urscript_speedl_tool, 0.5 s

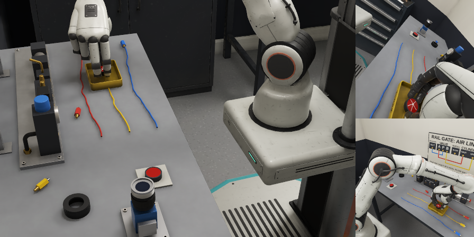R -214 747 1290, 0 100 0, 7 0 -100, 28, tips 21 42 176, 34 92 178, 9 92 177, -15 61 80, -32 59 72. Camera 786, 0 59 81, 100 0 0

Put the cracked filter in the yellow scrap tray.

speedl(in_tool([-0.001, -0.002, 0.023, 0.00, 0.00, 0.00]), a=5)
rq_move(229)
set_thumb([0.000, 0.000, 0.000])
set_index([0.000, 0.000, 0.000])
set_middle([0.000, 0.000, 0.000])
set_ring([0.000, 0.000, 0.000])
set_little([0.000, 0.000, 0.000])
